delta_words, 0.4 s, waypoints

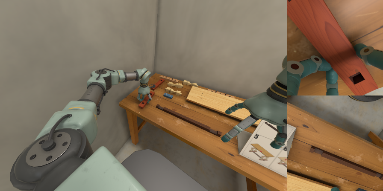R 338 304 176, 0 100 0, -79 0 61, 142, tips 0 -82 147, 71 41 147, -71 41 147. L 2 550 588, -1 100 0, 83 1 -55, 27, tips 0 38 146, 3 -12 141, -9 -11 141. Base. Head 37 40. Camera 577, 0 65 76, 100 0 0

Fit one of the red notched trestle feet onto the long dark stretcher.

R right 0 tipaway 0 L up 52 close 15t500469488i495524490m505518493 E500500
